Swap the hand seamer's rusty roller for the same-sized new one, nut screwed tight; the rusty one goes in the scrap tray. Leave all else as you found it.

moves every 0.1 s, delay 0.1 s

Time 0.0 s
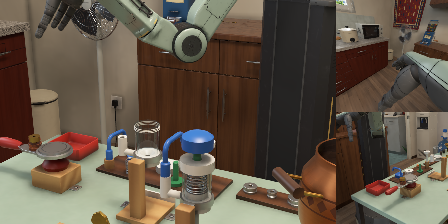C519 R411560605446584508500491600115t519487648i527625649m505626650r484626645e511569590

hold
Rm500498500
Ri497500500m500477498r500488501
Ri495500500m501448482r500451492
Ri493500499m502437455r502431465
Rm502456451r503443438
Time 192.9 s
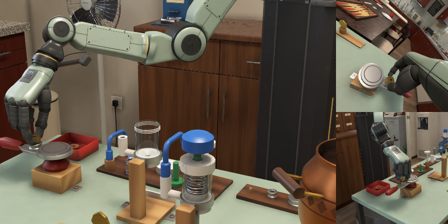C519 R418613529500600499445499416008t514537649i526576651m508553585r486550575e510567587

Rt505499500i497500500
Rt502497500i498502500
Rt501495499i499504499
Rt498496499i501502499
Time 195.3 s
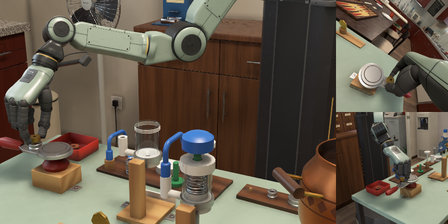C519 R418613529500600499445499416013t521534649i520579651m508553585r486550575e510567587

Rt486502500i512498500
Rt482507500i516493500
Rt485509500i513491500
Rt496510500i505491499
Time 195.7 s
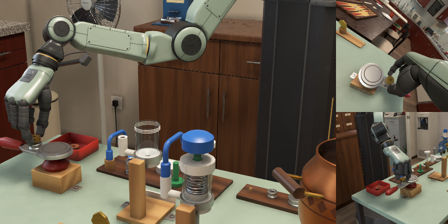C519 R418612529500600499445499416013t507534649i533578651m508553585r486550575e510567587

Rt506512499i497489498
Rt512514498i493486496
Rt512507499i494490497
Ri494491497
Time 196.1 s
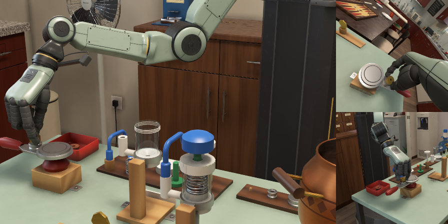C519 R418613529500600499445500416000t504544649i537569651m508553585r486550575e510567587

Rt512507499i493491496
Rt513507498i493491496
Rt515508498i493491496
Rt516509497i493490496
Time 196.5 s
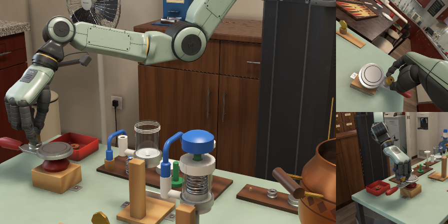C519 R418613529500600499446499416001t505542648i533571651m508553585r486550575e510567587

Rt517510497i493490496
Rt517511497i493488496
Rt517512497
Rt513498501i495502500
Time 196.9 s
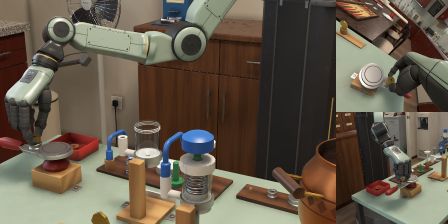C519 R418613528500600499446499416008t510538648i524576651m508553585r486550575e510567587

Rt510495501i498503500
Rt508494500i499505499
Rt499496499i502502499
Rt489500500i509499500
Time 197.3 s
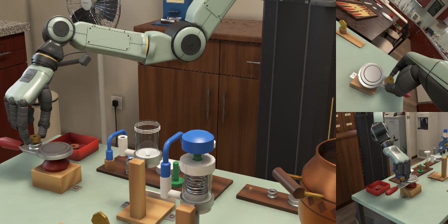C519 R418612529500600499445499416014t521533649i521580651m508553585r486550575e510567587

Rt483505500i515495500
Rt483509500i515492500
Rt491510500i508491500
Rt502511500i500490499
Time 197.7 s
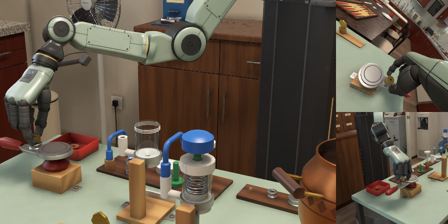C519 R418613529500600499445500416007t502538649i538575651m508553585r486550575e510567587

Rt510513499i494487497
Rt512512498i493487496
Rt512507499i494491497
Rt512507499i494491496
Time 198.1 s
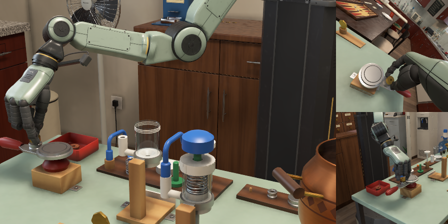C519 R418613529500600499445500416000t504544649i537569651m508553585r486550575e510567587

Rt513507499i493491496
Rt514508498i493491496
Rt515509497i492491496
Rt515510497i492490496
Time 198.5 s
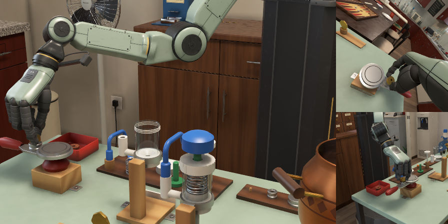C519 R419613529500600499446500416003t507541649i533572651m508553585r486550575e510567587

Rt516511497i493489496
Rt515512496i495487496
Rt515513496
Rt509509498i499490497
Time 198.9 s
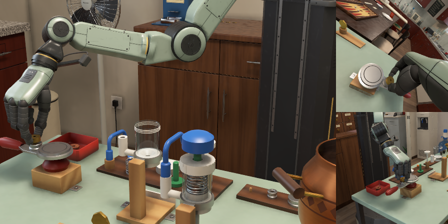C519 R417613529500600499446499416008t512538648i523576651m508553585r486550575e510567587

Rt508500500i499499499
Rt508494501i499505500
hold
Rt502496500
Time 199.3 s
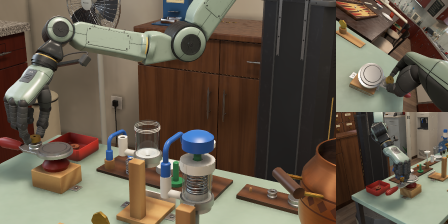C519 R418613529500600499446499416012t519535649i520579651m508553585r486550575e510567587

Rt499498500i501501500
hold
Rt501500500i499500500
Rt499500500i499500499m500500502r500500502
Rm500499505r500499504
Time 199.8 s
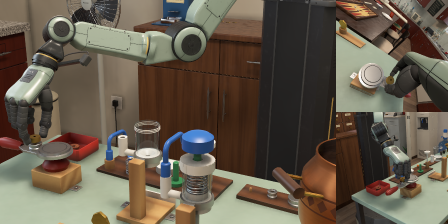C519 R418612529500600499445499416017t521531649i520581651m508553586r486550576e510567587

Rr500499504
Rt500503500i501495500
Rt500505500
Rt500505500i501495500
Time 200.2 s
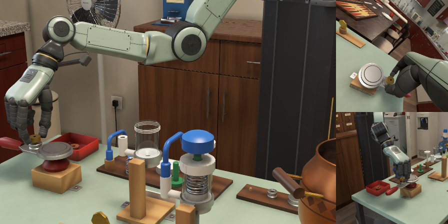C519 R418612529500600499445499416014t520533649i521579650m508552590r486549579e510567587

Rt500505500i499500500
Rt500505498i500492498m500500499
Rt502522492i504475491m500500497r500500498
Rt504538484i508460482m500499496r500500496
Rt505543479i509455477m500500496
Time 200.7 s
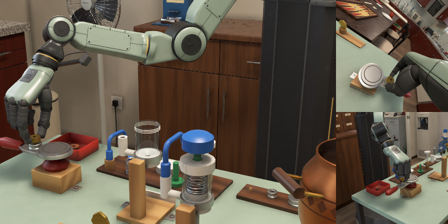C519 R418613529500600499445499416009t520537648i520578650m508553589r486549579e510567587

Rm500500496r500500497
Rm500500496r500500497
Rt506542480m500500496r500500497
Rm500500496r500501497
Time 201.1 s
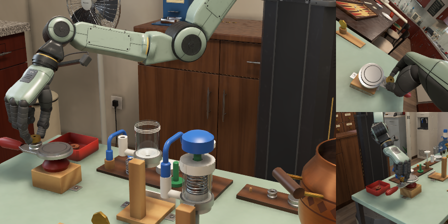C519 R418613529500600499445499416007t519538648i521577650m508552583r486549574e510567587

Rm500500496r500501497
hold
Rm500501497r500501497
hold
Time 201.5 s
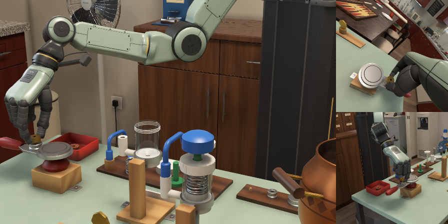C519 R418613529500600499445499416007t519538648i521577650m508552578r486550571e510567587

hold
Rm500501499r500501498
hold
hold
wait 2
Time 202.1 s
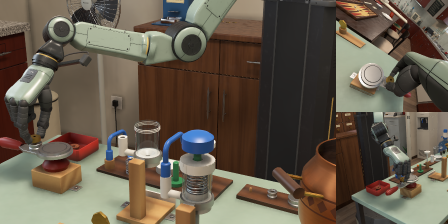C519 R418613529500600499445499416008t519538648i521577650m508554576r486551567e510567587

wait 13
R500499500500501500500
R500499500500502500500
R500499500500503500500
R500499500500504500500
R500499500500504500500
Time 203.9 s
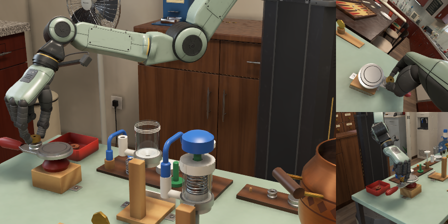C519 R418613529500600499443499418008t519538648i521577650m508554576r486551567e511568587

R500499500500504500500
R500499500500504500500
R500499500500504500500
R500499500500504500500
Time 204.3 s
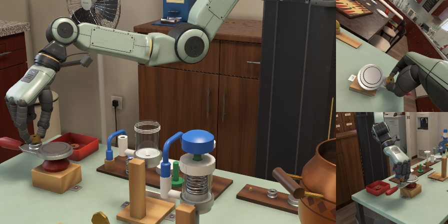C519 R418613529500600499438499421008t518538648i521577650m508554576r486551567e512569587

R500499500501504500500
R500499501501504500500
R500499501500504500500
R499499501500503500500t510542480
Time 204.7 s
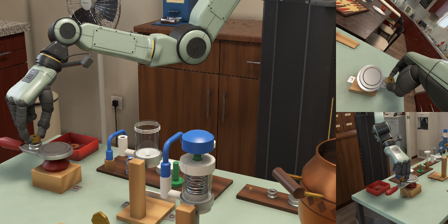C519 R418613529500600499434500425008t516538648i522577650m508554576r486551567e513569586

R499499501500502500500
R499499501500502500500
R500499501500502500500
Rt512542480
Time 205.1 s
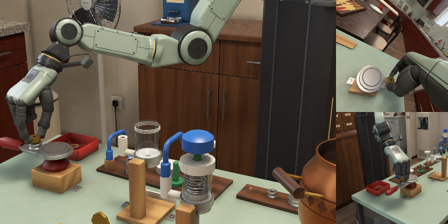C519 R418613529500600499431499427008t516538648i522577650m508554576r486551567e514570586

R500500500500500500500
hold
hold
hold
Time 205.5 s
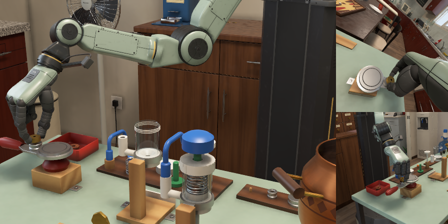C519 R418613529500600499431499428008t516538648i520577650m508554576r486551567e514570586

hold
Rt509531488i505468487
Rt503509498i501490498
Rt501500500i501500500
Ri501501500
Rt501500500
Ri500500499
Rt500497500i500502500
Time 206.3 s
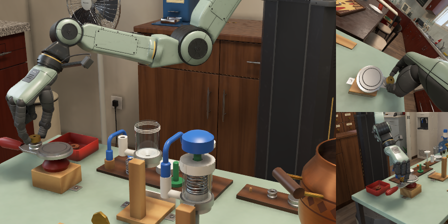C519 R418613529500600499431499428012t516536648i521579650m508554576r486551567e514570586

Rt502491500i499507500m500499505r500499504
Rt503487500i498511500m500499507r500497507
Rt503492500i499507499m500500507r500498509
Ri499502500m499500507r500499507
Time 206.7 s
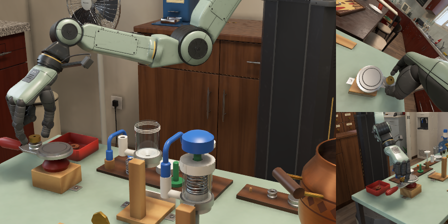C519 R418613529500600499431499428026t518525648i520588650m508553582r486549572e514570586

Ri500498500m499499506r500500505
Rm500499505
Rm500500502r500500502
Rm500500501
Rm500500501
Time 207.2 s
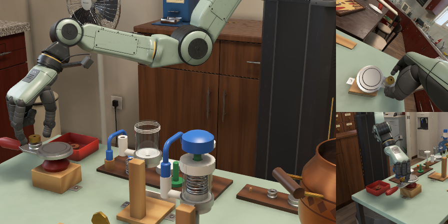C519 R418613529500600499431499428027t519524648i520588650m508552589r486549579e514570586

hold
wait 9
R500500500500498500500
R500500500500496500500
R500499500500496500500
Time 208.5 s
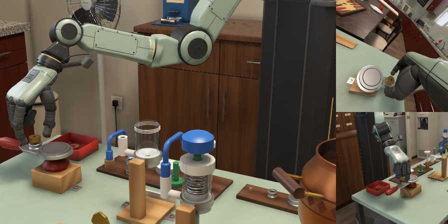C519 R418613529500600499432499426026t519524648i520588650m508552590r486549580e514570586

R500499500500497500500
R500500500500497500500
R500500500500496500500
R500500501500496500500
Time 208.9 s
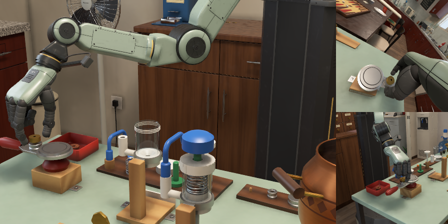C519 R418612529500600499437499422026t519524648i520588650m508552590r486549580e513569586

R500500501500496500500
R500500500500496500500
R500500500500496500500
R500500500500497500500
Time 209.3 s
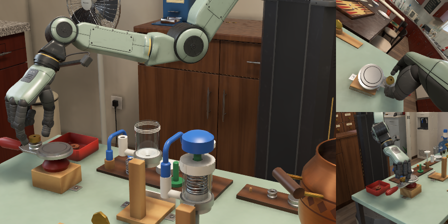C519 R418613529500600499441499419026t519524648i520588650m508552590r486549580e512568587

R500500500500497500500
hold
R500499500500499500500
hold
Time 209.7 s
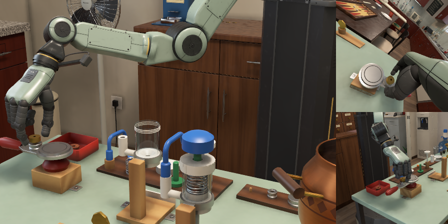C519 R418613529500600499444499417026t519524648i520588650m508552590r486549580e511568587

hold
R499502499
R499503499
hold
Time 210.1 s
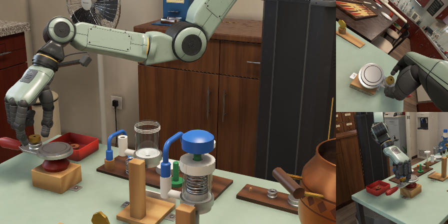C519 R418613529500600499445499417026t519524648i520588650m508552590r486549580e510567587

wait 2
Rt500502500i499497500
Rt501504500i500496500
Ri500496500
Rt500503500i500495500
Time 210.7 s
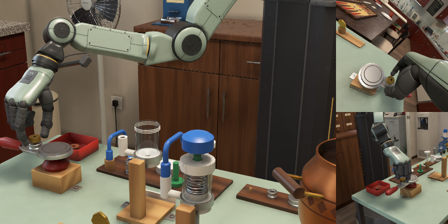C519 R418613529500600499445499417022t520527648i520585650m508552590r486549580e510567587

Rt500503500i500496500
Ri501495500
Rt500503500i501495500
Rt500503500i501495500
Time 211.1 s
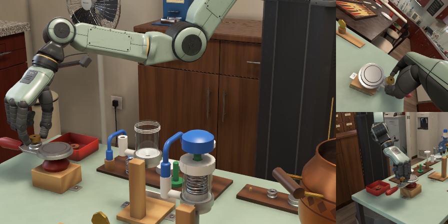C519 R418613529500600499445499417017t520530648i521580650m508552590r486549580e510567587

Rt500503500i499500500
Rt499503501
Rt500503501
Rt500504500
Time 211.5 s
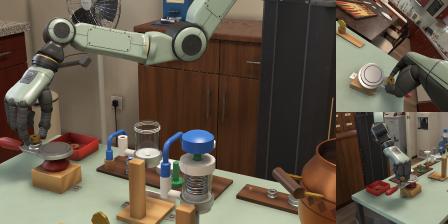C519 R418613529500600499445499417013t519533649i520579650m508552590r486549580e510567587

Rt500506500
Rt500509498i501492498m500500499
Rt502525491i504475491m500500497r500500497
Rt505540482i508460482m500499496r500500496
Rt506544478i509457478m500500496
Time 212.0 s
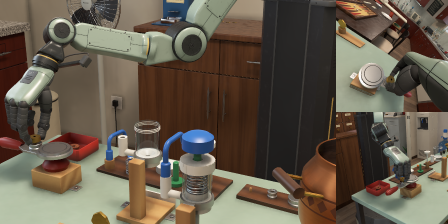C519 R418613529500600499445499417008t519537649i521577649m508552588r486549578e511567587

Rm500500496r500500497
Rm500500496r500500497
Rm500500496r500500497
Rm500500496r500501497
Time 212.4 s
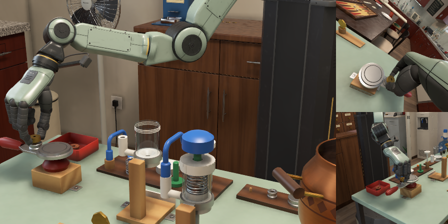C519 R418613529500600499445499417007t519538648i521577649m508552583r486549574e511567587

R499499500500503500500m500500496r500501497
R499499500500507500500
R500499499500510500500i509458479m500501497r500501497
R499499500500510500500
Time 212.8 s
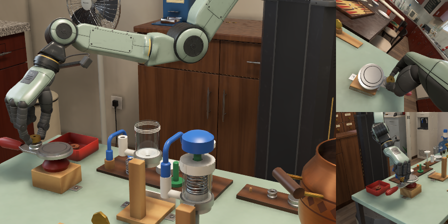C519 R418613529500600499439499421007t518538648i521577649m508552578r486550570e512568587

R499499500500510500500
R499499500500510501500t510544479m500501499r500501499
R499499501500507501500
R498499501500504500500
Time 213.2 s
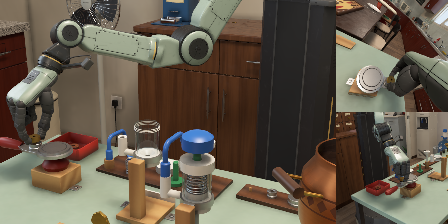C519 R418613528500600499429499430008t514538648i521576649m508554576r486551568e515570586

Rt513544479
hold
hold
R498499501500503501500t514544479i508459480
R498499501500506500500
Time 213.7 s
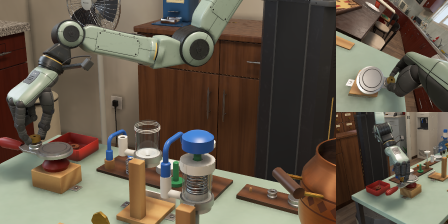C519 R418613528500600498428499431008t514538648i521576649m508554576r486551568e515570586

R498499501501505500500t515545479
hold
hold
R499499501500504500500t516545478
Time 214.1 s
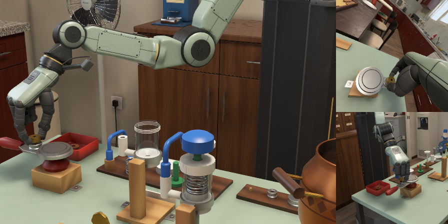C519 R418613528500600499424499435008t514538648i522576649m508554576r486551568e516571586

R499499501500507500500
hold
Rt517545478
hold
